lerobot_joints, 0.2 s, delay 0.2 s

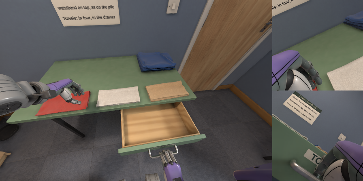R joints 29 47 -102 110 -91 -100 117, 215 -146 693, 74 0 -67, 67 0 74, 2, tips 15 40 124, 21 57 125, 4 56 125, -13 60 121. L joints 67 71 -38 137 48 -69 64, 463 202 918, 9 -21 -97, -100 0 -9, 33, tips 15 -23 124, 21 -70 125, 4 -71 125, -13 -71 122. Torso joints 368. Base. Head -9 49. Camera 182 -12 1244, 65 -10 -75, -15 -99 0
{"right_j1.pos": 29.1, "right_j2.pos": 46.8, "right_j3.pos": -102.1, "right_j4.pos": 110.0, "right_j5.pos": -91.0, "right_j6.pos": -99.8, "right_j7.pos": 116.7, "right_grip.pos": 2, "right_thumb_x.pos": 14.8, "right_thumb_y.pos": 39.6, "right_thumb_z.pos": 123.6, "right_index_x.pos": 21.1, "right_index_y.pos": 56.5, "right_index_z.pos": 124.5, "right_middle_x.pos": 3.6, "right_middle_y.pos": 56.4, "right_middle_z.pos": 125.4, "right_ring_x.pos": -12.8, "right_ring_y.pos": 59.8, "right_ring_z.pos": 120.8, "left_j1.pos": 66.9, "left_j2.pos": 71.1, "left_j3.pos": -38.4, "left_j4.pos": 136.9, "left_j5.pos": 48.4, "left_j6.pos": -68.7, "left_j7.pos": 64.3, "left_grip.pos": 34, "left_thumb_x.pos": 15.3, "left_thumb_y.pos": -22.7, "left_thumb_z.pos": 124.2, "left_index_x.pos": 21.3, "left_index_y.pos": -70.5, "left_index_z.pos": 125.0, "left_middle_x.pos": 3.8, "left_middle_y.pos": -70.8, "left_middle_z.pos": 125.3, "left_ring_x.pos": -12.8, "left_ring_y.pos": -70.9, "left_ring_z.pos": 121.8, "t1.pos": 368.1, "forward.pos": 0.0, "left.pos": 0.0, "turn_left.pos": 0.0, "pan.pos": -8.7, "tilt.pos": 48.7}

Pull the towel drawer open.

{"right_j1.pos": 28.0, "right_j2.pos": 46.6, "right_j3.pos": -102.4, "right_j4.pos": 109.9, "right_j5.pos": -92.2, "right_j6.pos": -100.8, "right_j7.pos": 116.8, "right_grip.pos": 0, "right_thumb_x.pos": 16.9, "right_thumb_y.pos": 63.6, "right_thumb_z.pos": 112.6, "right_index_x.pos": 20.1, "right_index_y.pos": 43.7, "right_index_z.pos": 119.5, "right_middle_x.pos": 4.7, "right_middle_y.pos": 47.6, "right_middle_z.pos": 120.9, "right_ring_x.pos": -12.4, "right_ring_y.pos": 56.7, "right_ring_z.pos": 119.8, "left_j1.pos": 66.8, "left_j2.pos": 71.2, "left_j3.pos": -38.4, "left_j4.pos": 137.0, "left_j5.pos": 48.4, "left_j6.pos": -68.7, "left_j7.pos": 64.4, "left_grip.pos": 35, "left_thumb_x.pos": 15.1, "left_thumb_y.pos": -21.9, "left_thumb_z.pos": 123.8, "left_index_x.pos": 21.3, "left_index_y.pos": -71.2, "left_index_z.pos": 124.8, "left_middle_x.pos": 3.8, "left_middle_y.pos": -70.9, "left_middle_z.pos": 125.3, "left_ring_x.pos": -12.9, "left_ring_y.pos": -70.6, "left_ring_z.pos": 121.1, "t1.pos": 368.2, "forward.pos": 0.0, "left.pos": -0.3, "turn_left.pos": 0.0, "pan.pos": -8.7, "tilt.pos": 48.7}
